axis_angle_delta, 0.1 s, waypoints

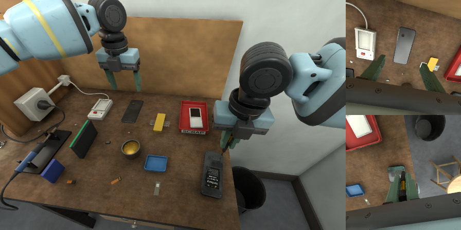R 479 -100 80, 0 2 -100, 1 -100 -2, 12. L 641 226 117, -1 0 -100, 1 -100 0, 76. Base. Head 8 45. Camera 236 11 410, 70 10 -71, 14 -99 0

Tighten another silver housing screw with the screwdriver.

right position: 0.0 -0.1 -0.4; rotation: -0.01 0.02 -1.00 49.9; gripper: 0.0
left position: 0.1 -0.1 0.0
base: 0.1 0.0 0.0
head: 0.2 -0.3
